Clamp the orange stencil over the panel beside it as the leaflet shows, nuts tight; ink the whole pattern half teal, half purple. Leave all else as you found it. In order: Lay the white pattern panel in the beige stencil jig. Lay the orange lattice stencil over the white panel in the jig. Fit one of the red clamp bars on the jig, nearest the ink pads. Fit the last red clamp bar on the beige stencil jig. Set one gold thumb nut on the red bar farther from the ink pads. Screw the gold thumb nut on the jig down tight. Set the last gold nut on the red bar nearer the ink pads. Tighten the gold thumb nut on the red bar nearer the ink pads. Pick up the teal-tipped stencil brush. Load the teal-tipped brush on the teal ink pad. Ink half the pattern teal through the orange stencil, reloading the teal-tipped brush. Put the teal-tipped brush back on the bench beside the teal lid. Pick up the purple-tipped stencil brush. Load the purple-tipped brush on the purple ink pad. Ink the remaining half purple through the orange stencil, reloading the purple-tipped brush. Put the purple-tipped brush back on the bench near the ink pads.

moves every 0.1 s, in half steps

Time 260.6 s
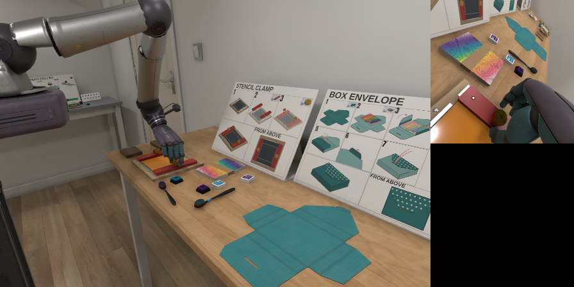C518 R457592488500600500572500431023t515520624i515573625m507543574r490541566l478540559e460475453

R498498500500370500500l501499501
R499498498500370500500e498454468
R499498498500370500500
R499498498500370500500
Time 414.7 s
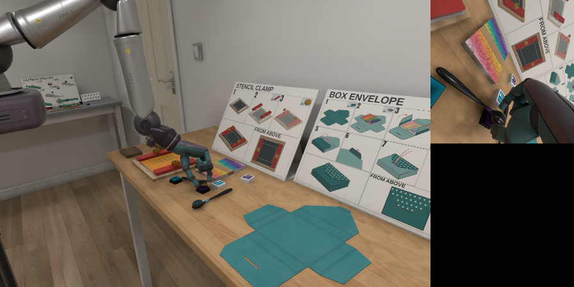C518 R482593448526587459583500555017t515525624i515569625m506544574r490540566l479539560e439459454

R498500500
hold
R499500498
R499500496
R500498494
R501498494
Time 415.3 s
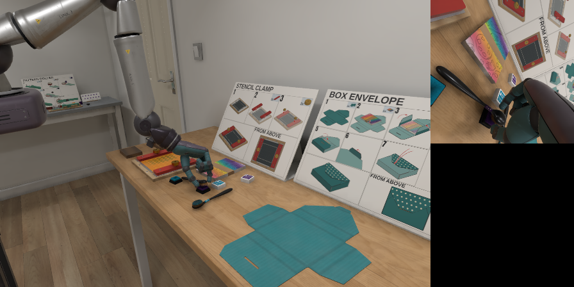C518 R482594448526588459583500555017t515525624i515569625m506544574r490540566l479539560e439459454

R501498494
hold
hold
Rt500505500i500497500
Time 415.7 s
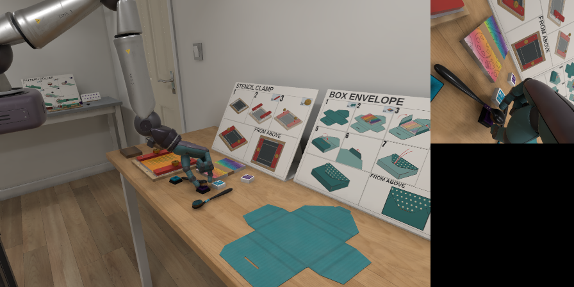C518 R483593447526588459583500555017t515525624i515569625m506544574r490540566l479539560e439459454

hold
Ri500497500
Rt500504500i500497500
Rt500504500i500497500
